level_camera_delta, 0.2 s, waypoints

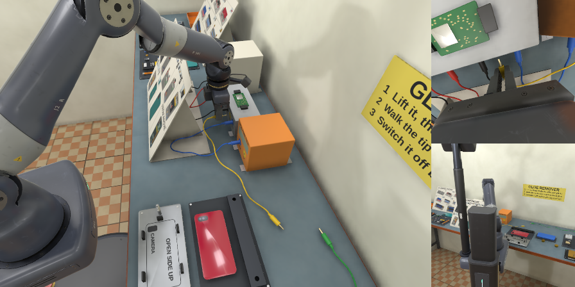R 10 554 639, 1 100 0, 20 0 -98, 10. Base. Camera 602, 0 74 68, 100 0 0

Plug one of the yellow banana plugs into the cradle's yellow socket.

R511501501500500500490 B500500500
